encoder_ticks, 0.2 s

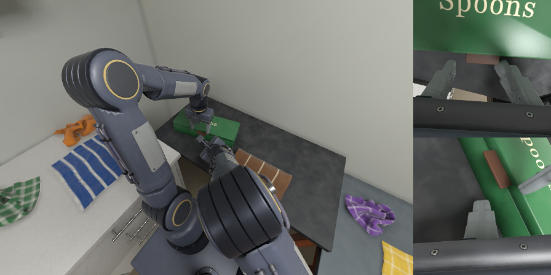R joints -83 66 -34 102 -29 -20 9, 377 295 37, 46 65 -60, 85 -14 50, 0. L joints 5 10 -9 107 -20 60 9, 390 340 103, 0 -1 -100, 24 -97 1, 68. Torso joints 522. Base. Camera 33 46 629, 50 36 -79, 58 -81 0
1104,2800,1660,3208,1713,1818,2149,0,2105,2164,1942,3261,1820,2729,2153,68,522,0,0,2048

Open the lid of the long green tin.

1124,2810,1667,3189,1703,1819,2149,0,2111,2180,1938,3275,1817,2699,2154,68,522,0,0,2048
